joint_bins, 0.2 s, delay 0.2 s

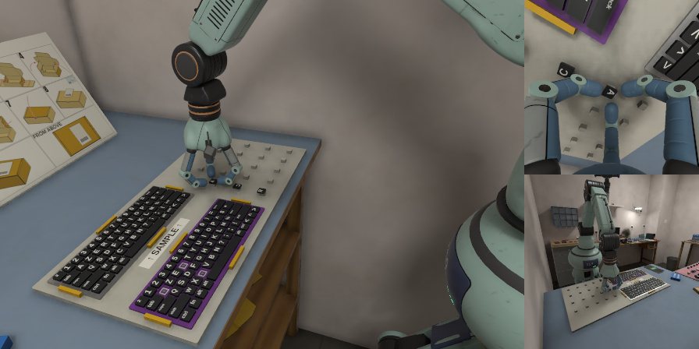R joints 7 39 93 2 39 -9, 517 -70 16, 1 0 -100, 100 1 1, 26, tips 0 -21 133, 18 11 132, -18 10 132. Torso joints 249. Base. Camera 180 513 435, 31 -80 -52, -94 -35 -2

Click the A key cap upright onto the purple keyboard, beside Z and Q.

128 128 129 128 128 128 26 128 129 128 127 127 128 129 127 128 128 128 128 128
